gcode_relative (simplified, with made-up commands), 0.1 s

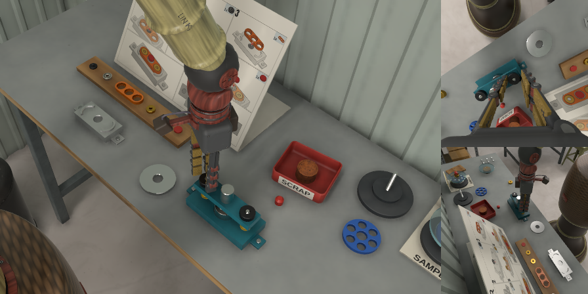R 491 76 88, 0 0 -100, 23 97 0, 34. Camera 176 -401 867, 37 52 -77, 84 -54 4

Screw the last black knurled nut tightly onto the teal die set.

G91 G1 X0.2 Y-0.3 Z-0.2 A-0.1 B0.1 C13.0 S34.0
